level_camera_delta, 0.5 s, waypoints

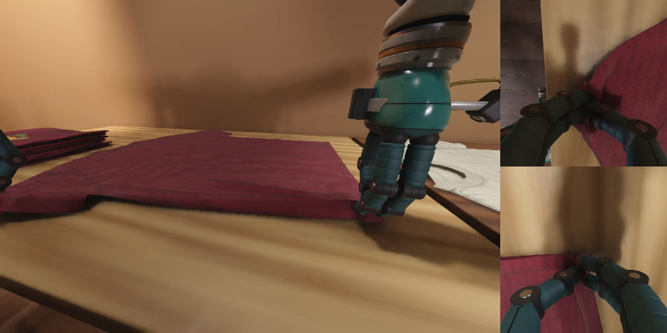R 156 122 181, -1 100 -3, -26 -4 -96, 0, tips 0 -8 145, 12 4 147, -12 6 147. L -363 120 192, -2 100 -3, 26 3 97, 0, tips 0 8 145, 12 -2 146, -12 -5 146. Base. Head 15 22. Camera 151, 0 37 93, 100 0 0

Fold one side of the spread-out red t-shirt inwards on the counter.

R500500500498500500501t500526484i500479488m500478488 L500500500498500500500t500473484i500521488m500520489 B452500500 E503498
